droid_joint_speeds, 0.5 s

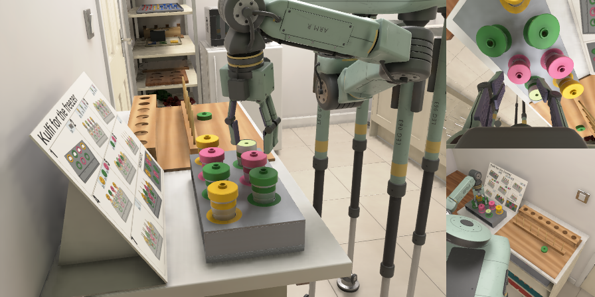R joints -61 113 76 83 61 111 129, 700 121 1011, -14 -6 -99, 35 -94 0, 63. Torso joints 577. Base. Camera 1230 656 1296, -60 -71 -37, -75 66 -4

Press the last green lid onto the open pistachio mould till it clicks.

[-0.01, 0.08, -0.16, 0.49, -0.21, -0.15, -0.33, 0.48, -0.001, 0.000, 0.000, 0.000]
